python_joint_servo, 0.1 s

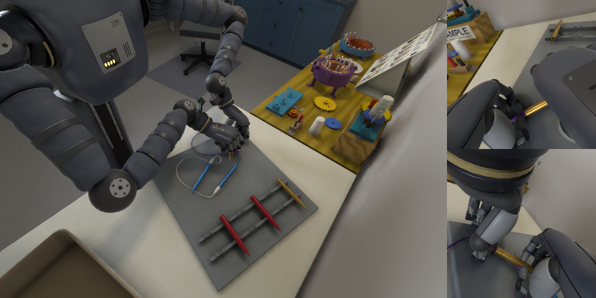R joints 49 11 -93 107 -10 -85 78, 460 83 18, 38 0 -93, 88 30 36, 0, tips 14 37 105, 18 57 108, 7 45 62, -10 43 56, -22 42 51. L joints 65 54 -105 126 12 -64 119, 442 143 1, 8 -33 -94, -96 -27 2, 0, tips 16 -37 103, 20 -54 105, 6 -45 62, -10 -43 56, -22 -42 50. Torso joints 681. Base. Camera 608 -389 603, -24 60 -76, 89 44 7
right.servo_j([0.855, 0.199, -1.618, 1.863, -0.170, -1.492, 1.359])
right.gripper.move(0.000)
right.move_thumb(0.014, 0.037, 0.105)
right.move_index(0.018, 0.057, 0.108)
right.move_middle(0.007, 0.045, 0.062)
right.move_ring(-0.010, 0.043, 0.056)
right.move_little(-0.022, 0.042, 0.051)
left.servo_j([1.129, 0.938, -1.835, 2.200, 0.217, -1.114, 2.086])
left.gripper.move(0.000)
left.move_thumb(0.016, -0.037, 0.103)
left.move_index(0.020, -0.054, 0.105)
left.move_middle(0.006, -0.045, 0.062)
left.move_ring(-0.010, -0.043, 0.056)
left.move_little(-0.022, -0.042, 0.050)
torso.move(0.681)
base.move(0.000, 0.000, 0.000)

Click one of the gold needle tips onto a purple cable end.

right.servo_j([0.858, 0.175, -1.622, 1.848, -0.155, -1.489, 1.346])
right.move_thumb(0.021, 0.058, 0.092)
right.move_index(0.024, 0.036, 0.092)
left.servo_j([1.118, 0.920, -1.840, 2.171, 0.227, -1.098, 2.088])
left.move_thumb(0.021, -0.057, 0.091)
left.move_index(0.023, -0.035, 0.092)
torso.move(0.680)
